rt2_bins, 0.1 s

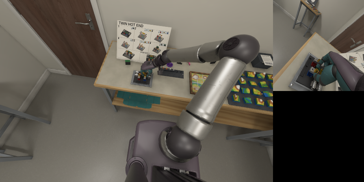R 521 169 84, 0 4 -100, 7 100 4, 10, tips 15 29 124, 17 63 125, 6 44 74, -10 41 66, -21 39 59. Base. Camera 6 163 791, 46 7 -88, 14 -99 0

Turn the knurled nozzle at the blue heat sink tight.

0 128 128 128 128 128 128 246 125 131 128 130 126 128 128 128 128 128 128 128 128 128 128 128 128 128
